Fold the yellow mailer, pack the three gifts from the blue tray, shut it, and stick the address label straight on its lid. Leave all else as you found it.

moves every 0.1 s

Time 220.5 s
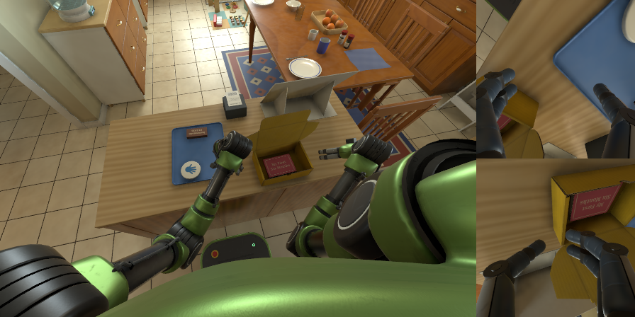C561 R594669350461584538409472468027t500478645i512522646m488522646e554657261 L486680343505600503419503559106t500562646i512438646m488439647e459652259 E488561

L433509506498482503500
L434508506499482502500
L433507506499482502500
L433506505499482502500
L433506505498482503500
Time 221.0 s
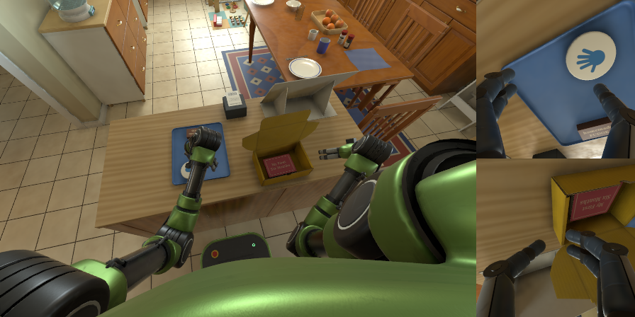C561 R594669350461584538409472468027t500477645i512522646m488522646e554657261 L457683345502600501406502534106t500562646i512438646m488439647e452653259 E488561

L437506505498483503500
L456503503499488502500
L477501501
hold
hold
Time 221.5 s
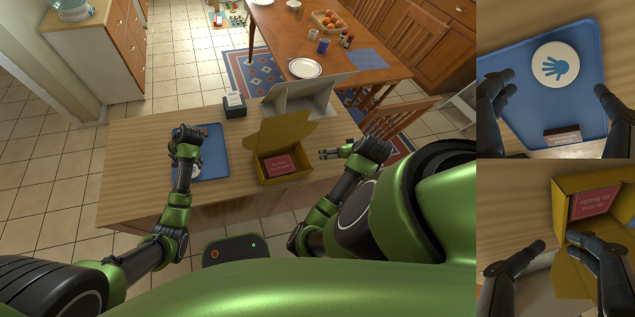C561 R594669350461584538409472469027t500477645i512522646m488522646e554657261 L443685346500600500402500521106t500562646i512438646m488439647e448653260 E488561

hold
hold
hold
L499516498t500504500i500497500m500496500
L499531496
L499539495
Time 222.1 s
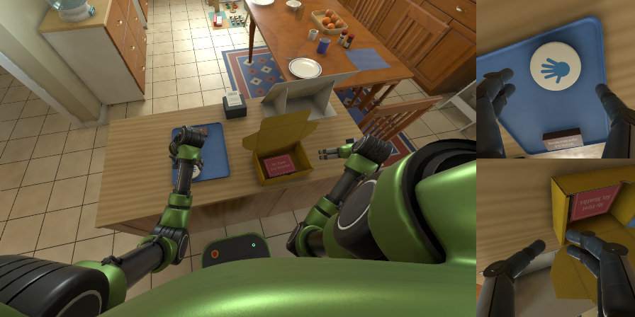C561 R594669350461584538409472469027t500477645i512522646m488522646e554657261 L443689346500600500402500522112t500565646i512436646m488436647e448653259 E488561

L499536497i500499500
L500529498
L500522499
L500513499
hold
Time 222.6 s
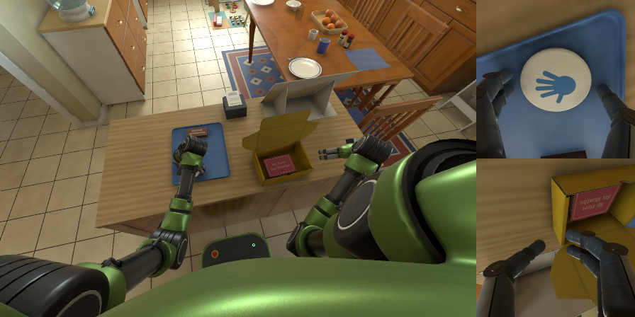C561 R594669350461584538409472469027t500478645i512522646m488522646e554657261 L443702346500600500402500522114t500566646i512435646m488435647e448654257 E488561

hold
hold
Lt500495500i500505500m500505500
hold
Lt500495500i500506500m500506500
Lt500495500i500507500m500506500
